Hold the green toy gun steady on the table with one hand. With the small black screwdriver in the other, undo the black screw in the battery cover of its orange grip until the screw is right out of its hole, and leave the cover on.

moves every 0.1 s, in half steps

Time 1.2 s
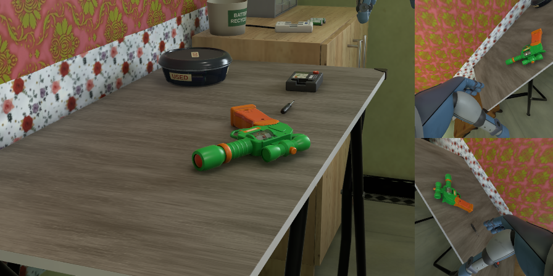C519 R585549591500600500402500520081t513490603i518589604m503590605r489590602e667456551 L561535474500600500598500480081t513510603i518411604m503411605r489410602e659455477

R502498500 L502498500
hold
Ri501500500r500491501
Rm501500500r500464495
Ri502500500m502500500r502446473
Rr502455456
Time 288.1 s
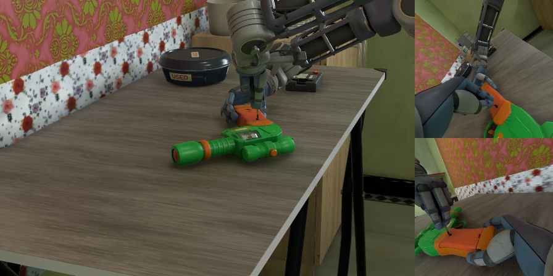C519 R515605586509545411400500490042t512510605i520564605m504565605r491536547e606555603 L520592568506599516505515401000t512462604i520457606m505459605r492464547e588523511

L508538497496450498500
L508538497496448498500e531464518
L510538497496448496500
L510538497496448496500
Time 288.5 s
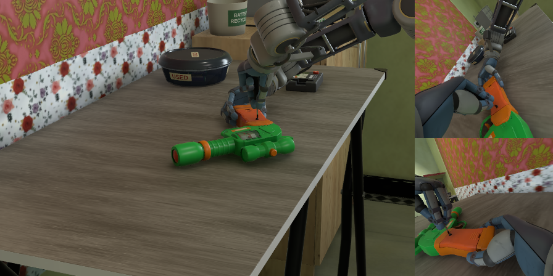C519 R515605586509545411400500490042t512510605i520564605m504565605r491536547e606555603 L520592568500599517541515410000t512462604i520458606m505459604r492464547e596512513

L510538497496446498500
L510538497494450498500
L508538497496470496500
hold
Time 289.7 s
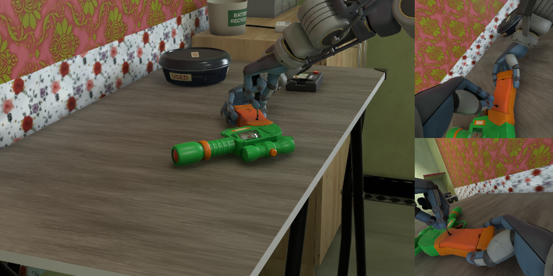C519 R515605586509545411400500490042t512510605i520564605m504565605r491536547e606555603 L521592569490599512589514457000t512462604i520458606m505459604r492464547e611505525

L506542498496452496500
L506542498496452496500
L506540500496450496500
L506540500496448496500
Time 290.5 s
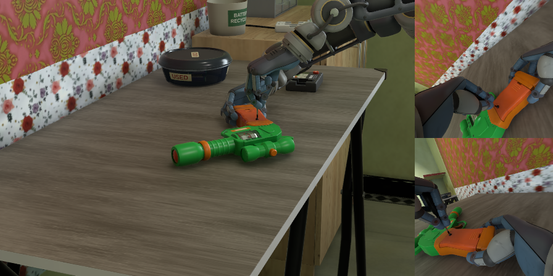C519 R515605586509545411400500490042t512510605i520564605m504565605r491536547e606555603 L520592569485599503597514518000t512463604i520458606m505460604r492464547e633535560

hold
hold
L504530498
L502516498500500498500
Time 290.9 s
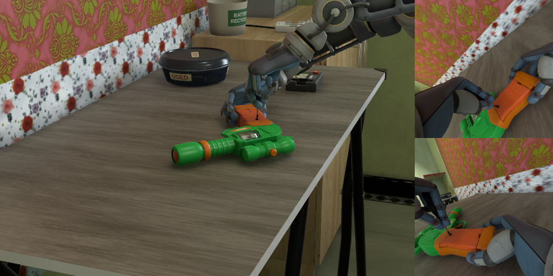C519 R515605586509545411400500490042t512510605i520564605m504565605r491536547e606555603 L520592570484599503597515519000t512463604i520458606m505460604r492464547e633536560

L502508498
L502500500500500500500
L500494500500500502500
L500488498
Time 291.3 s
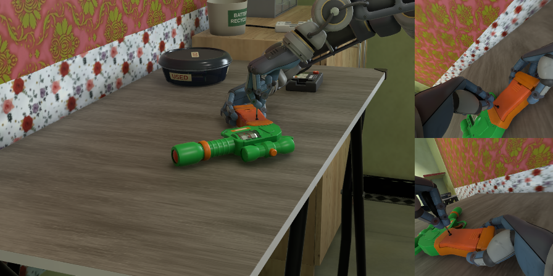C519 R515605586509545411400500490042t512510605i520564605m504565605r491536547e606555603 L520591570484599503597515518000t512462604i520458606m505459605r492464547e633536560

L502488498500514500500t501491497m500504498
L502492498500538500500t501493498i498504498m500503499
L502496494502550500500r500501501
L502496494502548500500t501492497i498505498m499504498
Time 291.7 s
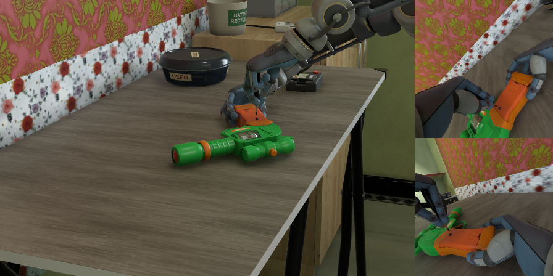C519 R515605586509545411400500490042t512510605i520564605m504565605r491536547e606555603 L520590569485599507599515496000t512463605i520457606m505459605r492464547e628520551

L502498498500548500500
L502498498500548500500t502490497
L502496498500550500500t502489497i498506498m500504498e424452387
L504498500500552500500t502489496m500505497r500499499
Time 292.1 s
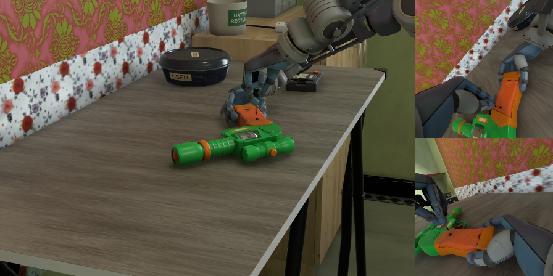C519 R515605586509545411400500490042t512510605i520564605m504565605r491536547e606555603 L520590569489599512591515462000t512463605i520458606m505459605r492464548e613505527

L502498500500554500500
L502496498500556500500
R502498500 L502498500500570500500t501491497m500504498
L500500498500584500500t501492497i499505498
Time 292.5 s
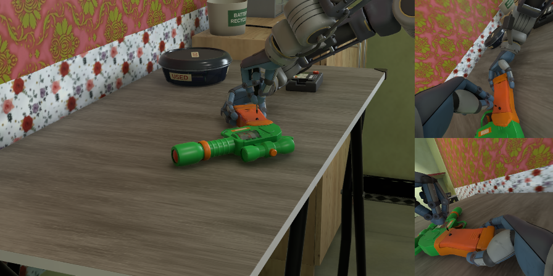C519 R515605586509545411400500490042t512510605i520564605m504565605r491536547e606555603 L520589569495599515565515425000t512462604i520457606m505459605r492464547e601505513

L498502496502586500500t501491497
L498502496502578498500t502490496i498506497m500505497
L500500496500562498500t502489496
L502500496500548500500t501492497i498504498m500504498
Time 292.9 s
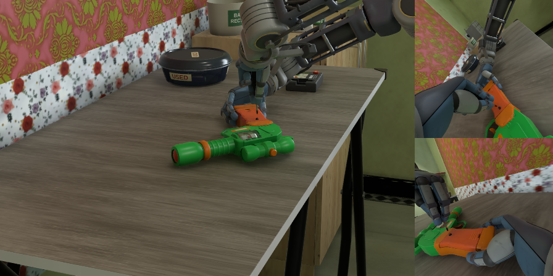C519 R515605586509545411400500490042t512510605i520564605m504565605r491536547e606555603 L520589568504599516514515402000t512463605i520458606m506459605r492464547e589518508

L502500498500530500500r500500501
L502500500500516500500m499503498r500501501
hold
hold
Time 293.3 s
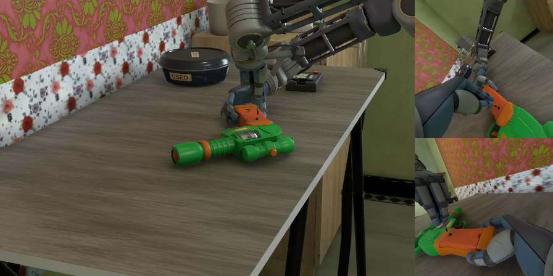C519 R515605586509545411400500490042t512510605i520564605m504565605r491536547e606555603 L520590568507599515498515401000t512463605i520458606m505459605r492464548e586524508

L500502500502500502500
L500504500504500504500
L500504500
L502502500
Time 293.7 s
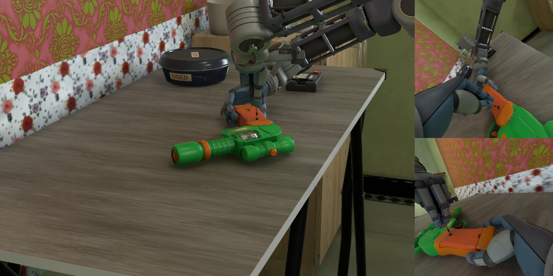C519 R515605586509545411400500490042t512510605i520564605m504565605r491536547e606555603 L519590568505598517498517401000t512463605i520458606m505459605r492464548e586524508

L502506500
L502506500
hold
L502502498
Lt502490497i498505498m500504498
Li498506498
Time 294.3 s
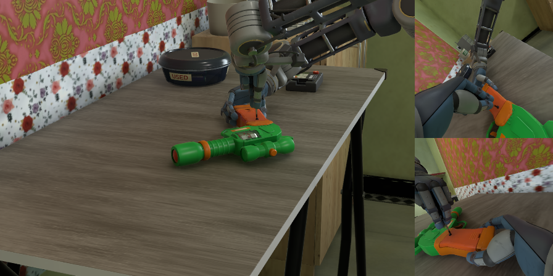C519 R515605586509545411400500490042t512510605i520564605m504565605r491536547e606555603 L520592569505598517498517402000t512463605i520458606m505459605r492464548e586524508

L502500498t502489496m500505498r500499499
L502496498
L502492498
Lt501493497i499504498m500504498
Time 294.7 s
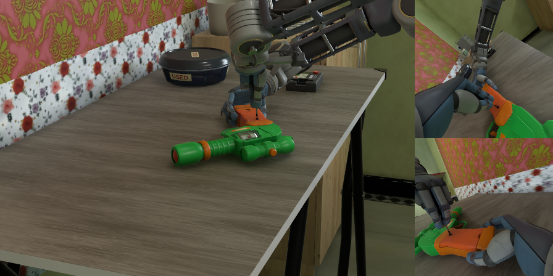C519 R515605586509545411400500490042t512510605i520564605m504565605r491536547e606555603 L520591568505598517498517401000t512462605i520458606m505458606r492464547e586524508

L502498498
L502504498r500501501
L502506498
hold
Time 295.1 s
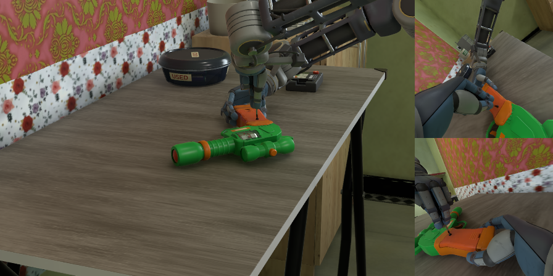C519 R515605586509545411400500490042t512510605i520564605m504565605r491536547e606555603 L520592568505598517498517402000t512463604i521458605m505459605r492464548e586524508

hold
L504508500498500498500t502489497i498505498
L504514498496500498500t502488496m500504497r500499499
L504522498t502489496
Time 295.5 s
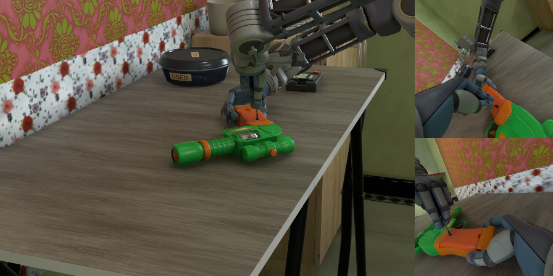C519 R515605586509545411400500490042t512510605i520564605m504565605r491536547e606555603 L520592568505599516498516401000t512462605i520458605m505459605r492464547e586525508

L506528498496496498500t502489496
L508534497496478496500e513486511
L508536497496460496500e525466510
L510536497496450498500e529460508
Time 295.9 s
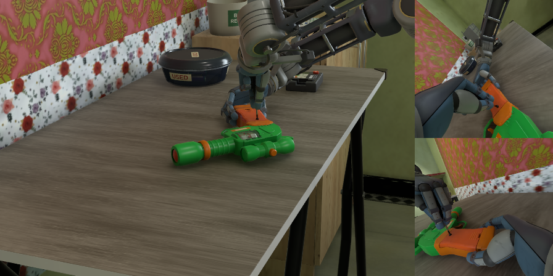C519 R515605586509545411400500490042t512510605i520564605m504565605r491536547e606555603 L520592569502599517518516403000t512463605i520458605m505459604r492463547e589519509

L510536497498448498500e529464508
Rt500516498m501492499 L510536497498448496500
L510536497496448496500
L510536499496448496500
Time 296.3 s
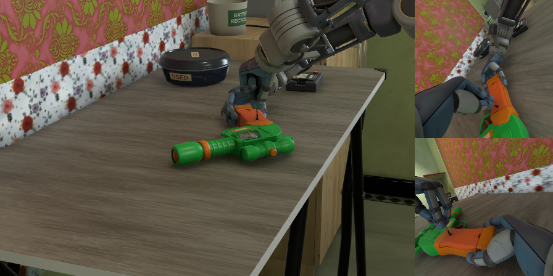C519 R515605586509545411400500490042t512510605i520564605m505565606r491536547e606555603 L520592569496599516554516417000t512463605i520458605m505459604r492463547e597509510

L510536499496452496500
Rt500514498i499493498m500493498 L508536497496470496500
hold
Rt500513499
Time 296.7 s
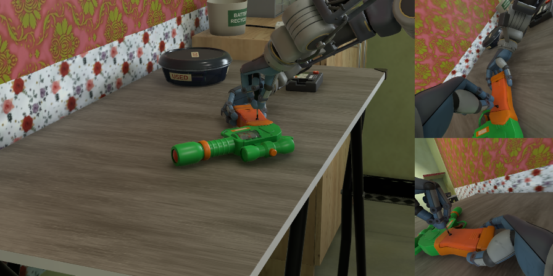C519 R515605586509545411400500490042t512510605i520564605m505565606r491536547e606555603 L520592569493599515568515429000t512463605i520458605m506459604r492463547e601506513

Rt500516498i499492499m501492499
Rt501519497i499490499m501491498 L508536497498496498500
Rt501520497m500490498 L508536497498478498500
L508538497498458496500
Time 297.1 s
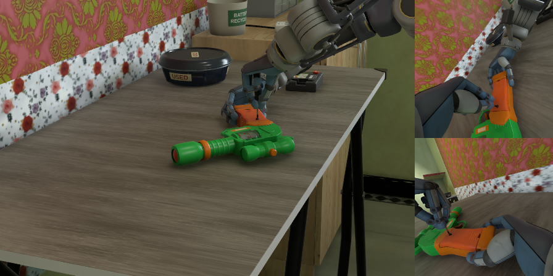C519 R515605586509545411400500490042t512510605i520564605m505565606r491536547e606555603 L520592569491599515573516434000t512463605i520458605m506459604r492463547e602505513

Rt501517497i499491498m500491498 L508538499496448494500
Rt500516498i499492498m500492498 L506540500496448494500
Rt500510499i500495499m501494499 L506540500496452496500
L506540500496456496500
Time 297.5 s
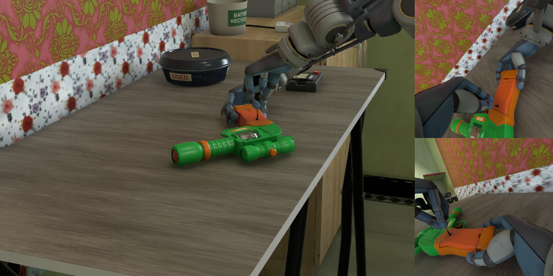C519 R515605586509545411400500490042t512510605i520565605m505565606r491536547e606555603 L521592569487599510594515469000t512463605i520458605m506459604r492463547e614506530

Rt501513499i500493500m500493499 L504540500496456496500e563582618
Rt501516498i499492499m500492498 L504540500496452496500e560600610
Rt501517498i499491499m500491498 L506538498496448496500e557620602
Rt501516498i499492498 L506538498496448498500e546634587
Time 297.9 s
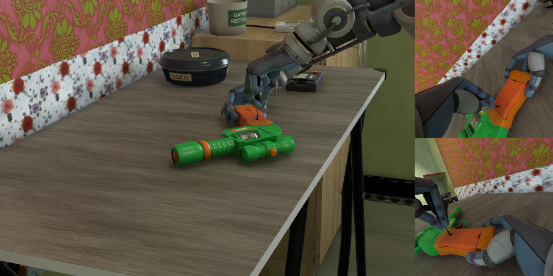C519 R515605586509545411400500490042t512510605i520565605m505565606r491536547e606555603 L520592569485599505599515504000t512464605i520459605m506460604r492463547e629524553

Rt501515498m500492498 L506536500498456498500
L506536498498476496500
hold
R500498498
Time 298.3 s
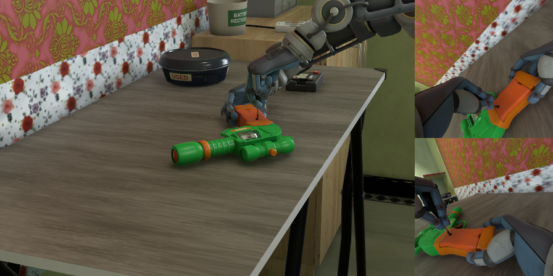C519 R515605586509545411400500490042t512510605i520565605m505565606r491536547e606555603 L520592570484599502597515518000t512464605i520459605m505460604r492463547e633536560

hold
Rt501517498i499492499 L504530498498500498500
L504518498500500500500
R502496500 L502508498
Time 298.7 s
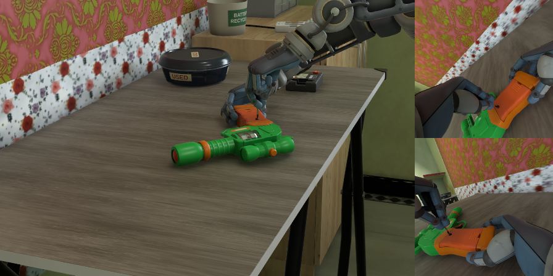C519 R515605586509545411400500490042t512510605i520564605m505565606r491536547e606555603 L520592570484599502597516518000t512464605i520459605m506460604r492463547e633536560

L500500500500498500500
L500494500500498502500
L502490500
R502498498t501516498 L502486498500512502500t501493497i499504498m499504498
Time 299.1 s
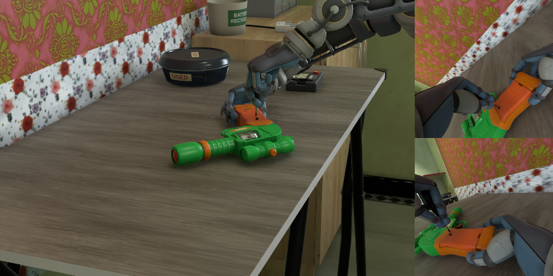C519 R515605586509545411400500490042t512510605i520564605m505565606r491536547e606555603 L520591570483599502597516518000t512463605i520458605m506458605r492463547e633536560

L500490496500534500500
L500494494502548500500r500501501
L502498496502548500500t501491497
L504498498500546500500t501490497
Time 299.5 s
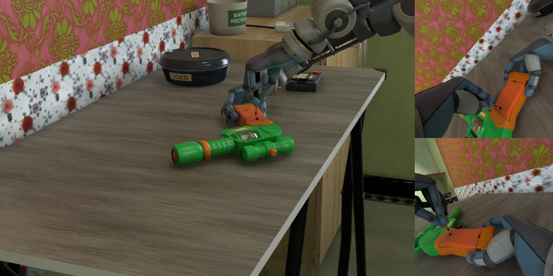C519 R515605586509545411400500490042t512510605i520564605m505565606r491536547e606555603 L520590569485599508598516485000t512463605i521459605m505459605r492464548e626516547

L504498498500546500500t501491498e430428395
L502496498500548500500t502490496i498504498m500504498
L502498500500550500500t502489496m500505498r500499499e428468397
L502496500500552500500
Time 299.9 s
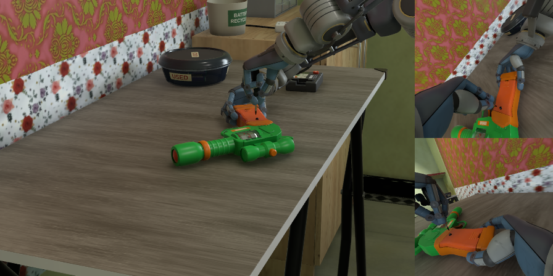C519 R515605586509545411400500490042t512510605i520564605m505565606r491536547e606555603 L520590569488599513586516452000t512463605i521459605m505459605r492464547e611504524

L502498500500552500500
R502498500 L502498498500560500500e448512444
L500500498500578500500t501492497i498503499m500503498
L498500496500586500500t501491497i498504499m499504498
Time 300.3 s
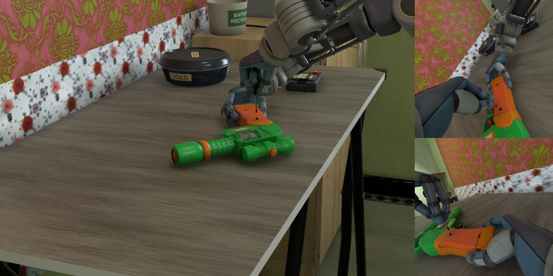C519 R515605586509545411400500490042t512510605i520564605m505565606r491536547e606555603 L520589569495599516551516416000t512463605i520458605m505458606r492463547e600506511

L500502496500582500500t501490496
L500500496500572500500t501491497
L500500496500556498500t501492498m500504498
L502500498500538498500r500501501
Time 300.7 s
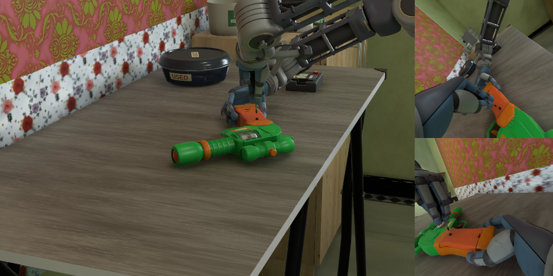C519 R515605586509545411400500490042t512510605i520564605m505565606r491536547e606555603 L520589568504599516506516401000t512462605i520458606m505458606r492463547e589519508

L502500498500522500500
L502498500500510500500
L502498500
R500498498
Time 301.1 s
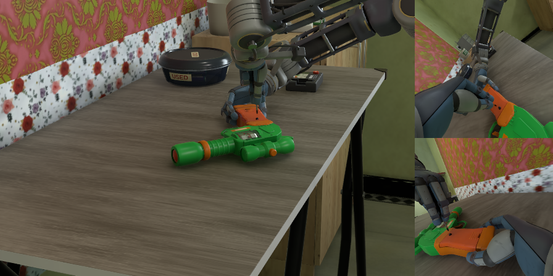C519 R515605586509545411400500490042t512510605i520564605m505565606r491536547e606555603 L520589568505599516498516401000t512462605i520458606m505458606r492464548e586523508

hold
hold
L502502500498502498500
L502504500496502498500
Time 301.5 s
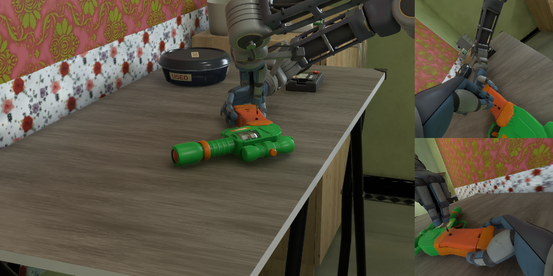C519 R515605586509545411400500490042t512510605i520564605m505565606r491536547e606555603 L520590568506599515498515401000t512462605i520458606m505458606r492464548e586524508

L502506500
hold
L502504498
L502506498
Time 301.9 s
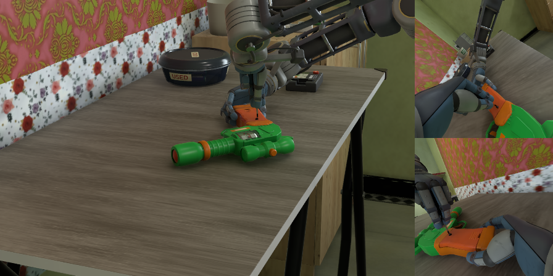C519 R515605586509545411400500490042t512510605i520564605m505565606r491536547e606555603 L520591568506599514498514401000t512462605i520458606m505458606r492464548e586525509

hold
hold
L500498498t502490496m500505497
L498494498i498506498m500506497
L500494498t502491496i499505498m500505497r500499499
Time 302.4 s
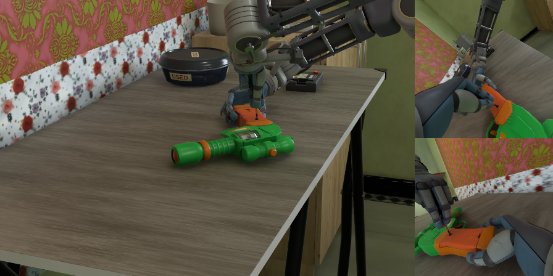C519 R515605586509545411400500490042t512510605i520564605m505565606r491536547e606555603 L519591568506599514498514401000t512462605i520457606m505458606r492464548e585525509

L502496498t501493497
L502500498m500504498r499500500
L502504498i498503499
Lr500501501
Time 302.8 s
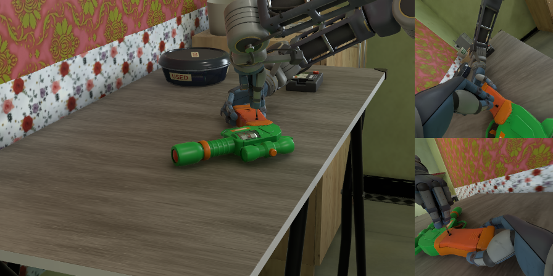C519 R515605586509545411400500490042t512510605i520564605m505565606r491536547e606555603 L519591568506599514498514401000t512463605i520458605m505458606r491464547e585525509

hold
L502502500t502490497i499504498
Lt502489496i498505498m499505497r500499499
L502500500
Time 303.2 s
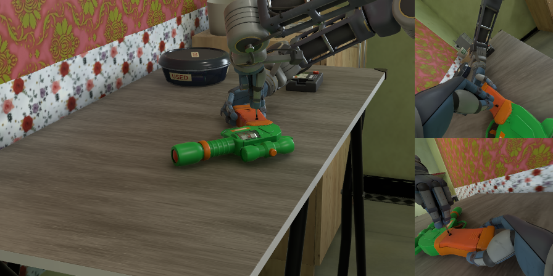C519 R515605586509545411400500490042t512510605i520564605m505565606r491536547e606555603 L519591568506599514498514401000t512463605i520458605m505458606r492464548e585525509

L502496502i498505498
L502494502
L502494502t501492497i499504498m500504498
L502496500
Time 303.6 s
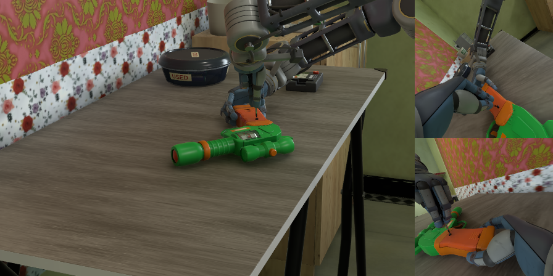C519 R515605586509545411400500490042t512510605i520564605m505565606r491536547e606555603 L519591568506599514498514401000t512462605i520458605m505458605r491464547e586525509

L502502498r500501501
L502504498
L502504500
L502502500
Lt502490497i499504498
Lt502489496
Li498505498m500505497r500499499
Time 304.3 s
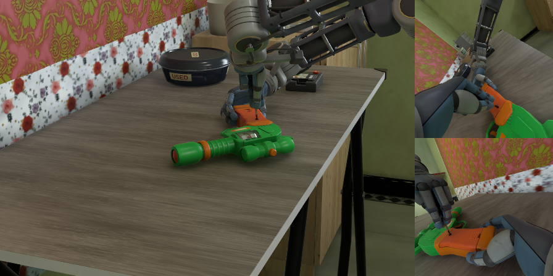C519 R515605586509545411400500490042t512510605i520564605m505565606r491536547e606555603 L519591568506599514498514401000t512463605i520459605m505459605r491464548e585526509

hold
L502502498t502489496
L502508496502500498500
L504514496504500498500
L506522496
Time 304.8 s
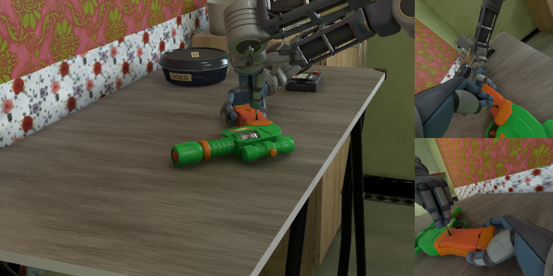C519 R515605586509545411400500490042t512510605i520564605m505565606r491536547e606555603 L519592568507599515498516401000t512463605i520459605m505459605r491464547e585526508

L506530496498496498500
L508534497496478498500e513484509
L510536497496458498500e525462510
L510538497496450498500e529458510
